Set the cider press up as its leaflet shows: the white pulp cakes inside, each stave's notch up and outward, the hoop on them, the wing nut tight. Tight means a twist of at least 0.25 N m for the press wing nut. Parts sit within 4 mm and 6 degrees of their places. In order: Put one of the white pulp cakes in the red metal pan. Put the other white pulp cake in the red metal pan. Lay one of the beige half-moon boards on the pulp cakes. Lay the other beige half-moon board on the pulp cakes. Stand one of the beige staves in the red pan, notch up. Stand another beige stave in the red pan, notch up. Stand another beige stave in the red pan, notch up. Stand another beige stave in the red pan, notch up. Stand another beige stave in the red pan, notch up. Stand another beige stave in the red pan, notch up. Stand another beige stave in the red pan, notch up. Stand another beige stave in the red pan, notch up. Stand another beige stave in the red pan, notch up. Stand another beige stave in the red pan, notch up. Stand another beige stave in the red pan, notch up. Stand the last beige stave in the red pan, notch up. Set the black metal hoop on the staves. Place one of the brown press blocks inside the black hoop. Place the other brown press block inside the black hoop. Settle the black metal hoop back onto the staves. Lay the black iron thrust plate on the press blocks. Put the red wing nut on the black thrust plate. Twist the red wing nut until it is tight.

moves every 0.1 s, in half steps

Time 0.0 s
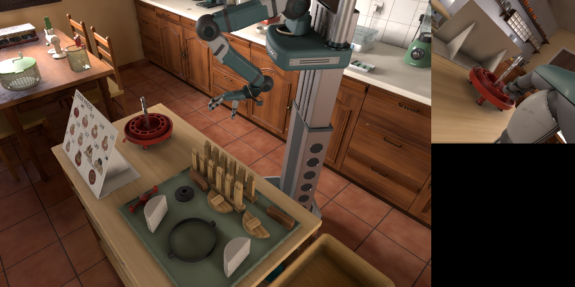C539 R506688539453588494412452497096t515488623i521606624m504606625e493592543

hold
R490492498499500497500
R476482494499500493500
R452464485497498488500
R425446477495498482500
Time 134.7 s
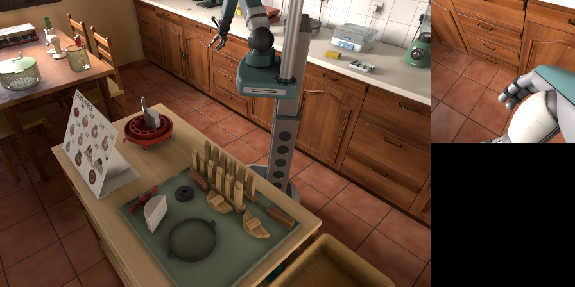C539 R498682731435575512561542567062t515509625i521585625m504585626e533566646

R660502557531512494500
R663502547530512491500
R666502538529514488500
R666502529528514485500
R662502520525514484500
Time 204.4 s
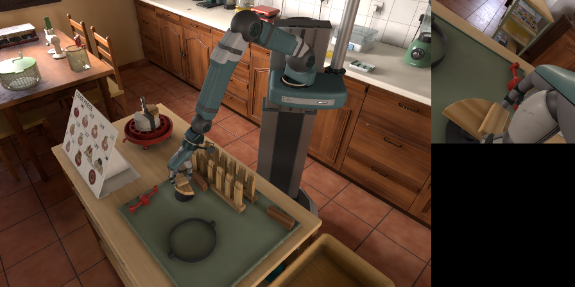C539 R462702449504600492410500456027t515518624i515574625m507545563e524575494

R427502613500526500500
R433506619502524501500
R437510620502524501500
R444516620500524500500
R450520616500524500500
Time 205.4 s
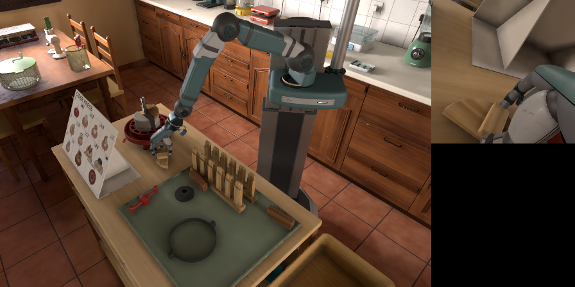C539 R438711495501600491401500489027t515518624i515574625m507545563e510583516

hold
hold
hold
R500506500
R497512501499502497500
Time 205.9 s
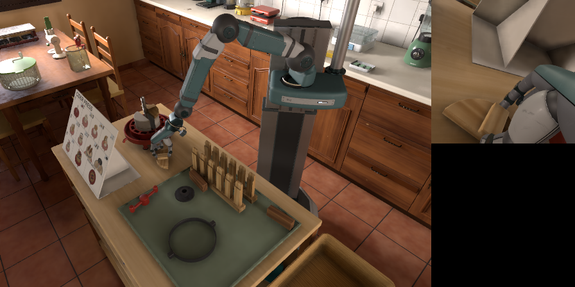C539 R438713495502600491401501490027t515518624i515574625m507545563e509584516

R497512501
R498508499503496499500
R500504496515480501500
R501502494525464504500
R503502495531454510500
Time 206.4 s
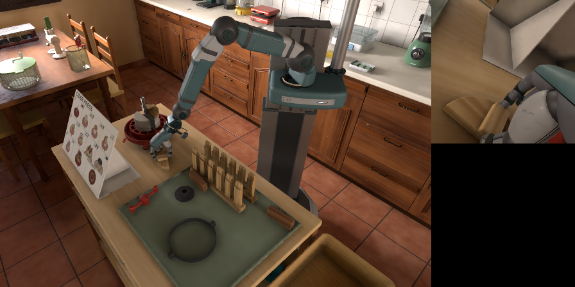C539 R438714495500600504404501472027t515518624i514574625m507545563e509586515

R504502493532450512500
R505502494532450517500
R505502494534450522500
R507504495533450527500
R509504496533454528500
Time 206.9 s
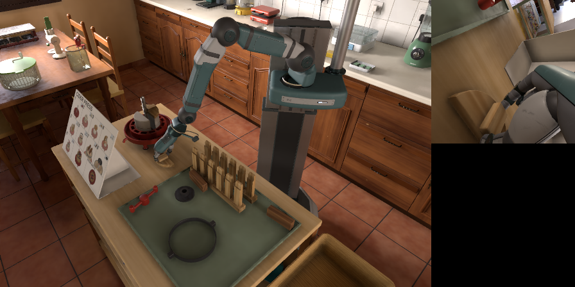C539 R438715495472592529427500431027t515518624i514574625m507545563e509586513

R510504498532458533500
R508506497529462535500
R505504498520476526500
R503502499508490511500
R500500500499502497500
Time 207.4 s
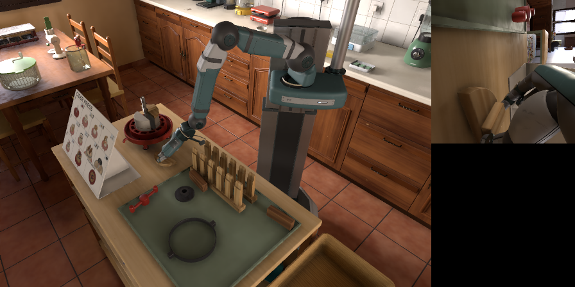C539 R439715494447577535445500416027t515518624i514574625m507545563e509589511

R497498501492508489500
R497498501493508492500
hold
hold
R500488500
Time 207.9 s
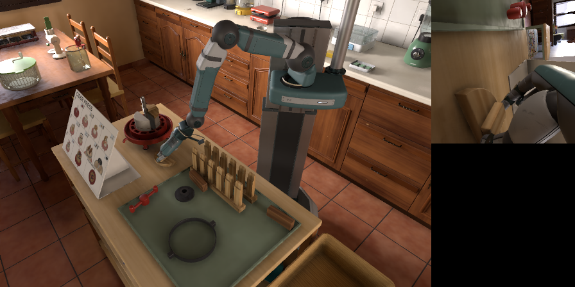C539 R439714495452581534442500419027t515518624i515574625m507545563e509588511

R500472500
R497450505
R491428509500502500500
R481406519500504500500
R471392530500506500500
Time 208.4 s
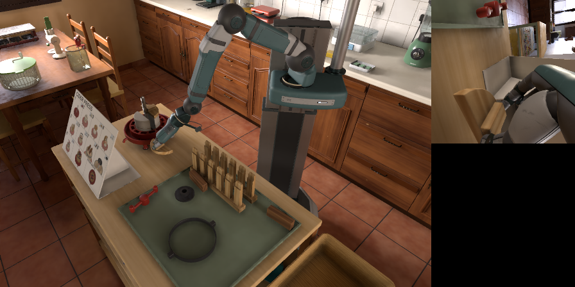C539 R436696497452581535440500420027t515518624i515574625m507545563e515576514

R463388540500508500500
R459392548500510500500
R449414563500512500500
R439440577500514500500
R432468591502516501500
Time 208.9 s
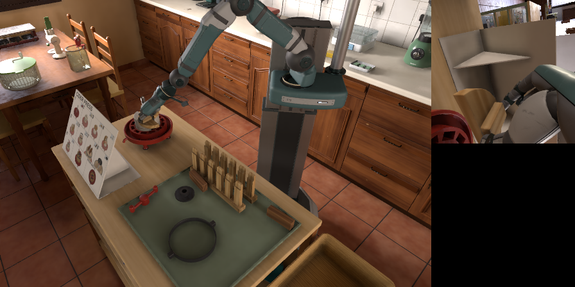C539 R422673514457580541431500427027t515518624i515574625m507545563e522563523

R433492598502518501500
R447510583501514503500
R468520557501510503500
R484522530
R494518511t499508499i502491499
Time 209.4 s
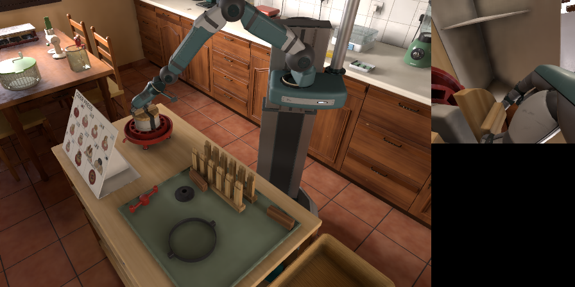C539 R412676530460580545425500434027t515518624i515574625m507545563e516570530

R501512503500500500500
hold
hold
hold
R504502502498502499500
R504504505496504498500
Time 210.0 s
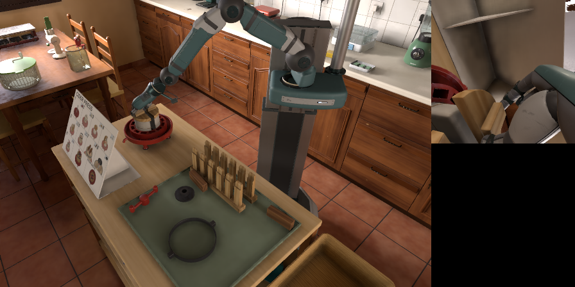C539 R412678530461580545424499435027t514518624i516573626m507545563e515571530

R506506505495506497500
R506506505495506497500t501509499
hold
R502500501
hold
hold
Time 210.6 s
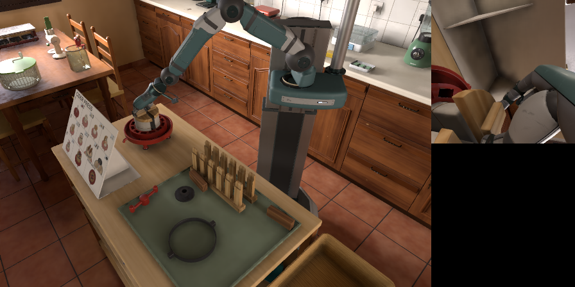C539 R413679531464582544422499438027t514518624i516574626m507545563e515571531

R500500500t502508499
R500504500
R500508500
R500510500
R500510500
